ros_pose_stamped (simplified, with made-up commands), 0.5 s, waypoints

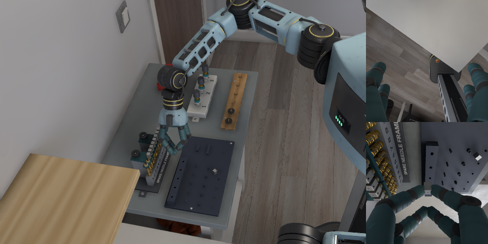R 479 -317 122, 23 37 -90, -84 54 1, 3, tips 18 -9 130, 19 11 131, -19 5 130, -19 -4 130. L 442 260 286, 0 0 -100, 0 -100 0, 112, tips 19 66 131, 19 -66 131, -19 -66 131, -19 66 131. Base. Camera 628 460 1072, -16 -66 -73, -93 35 -11
right_pose: {position: {x: 0.4792, y: -0.3166, z: 0.1223}, orientation: {x: -0.466, y: 0.856, z: 0.111, w: 0.194}}
right_gripper: {position: 0.0034}
right_thumb: {thumb_x: 0.0183, thumb_y: -0.0086, thumb_z: 0.1298}
right_index: {index_x: 0.0186, index_y: 0.0110, index_z: 0.1306}
right_middle: {middle_x: -0.0186, middle_y: 0.0054, middle_z: 0.1300}
right_ring: {ring_x: -0.0186, ring_y: -0.0040, ring_z: 0.1303}
left_pose: {position: {x: 0.4424, y: 0.2597, z: 0.2856}, orientation: {x: -1.000, y: 0.000, z: 0.000, w: 0.000}}
left_gripper: {position: 0.1117}
left_thumb: {thumb_x: 0.0186, thumb_y: 0.0661, thumb_z: 0.1310}
left_index: {index_x: 0.0186, index_y: -0.0661, index_z: 0.1310}
left_middle: {middle_x: -0.0186, middle_y: -0.0661, middle_z: 0.1310}
left_ring: {ring_x: -0.0186, ring_y: 0.0661, ring_z: 0.1310}
base: {forward: 0.0000, left: 0.0000, turn_left: 0.000}

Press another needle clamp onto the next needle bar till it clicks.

right_pose: {position: {x: 0.5745, y: -0.3158, z: 0.1380}, orientation: {x: -0.452, y: 0.863, z: 0.105, w: 0.198}}
right_gripper: {position: 0.0000}
right_thumb: {thumb_x: 0.0184, thumb_y: 0.0150, thumb_z: 0.1148}
right_index: {index_x: 0.0186, index_y: -0.0261, index_z: 0.1037}
right_middle: {middle_x: -0.0186, middle_y: -0.0283, middle_z: 0.1033}
right_ring: {ring_x: -0.0186, ring_y: 0.0305, ring_z: 0.1024}
left_pose: {position: {x: 0.4427, y: 0.2598, z: 0.2851}, orientation: {x: -1.000, y: -0.001, z: 0.000, w: 0.000}}
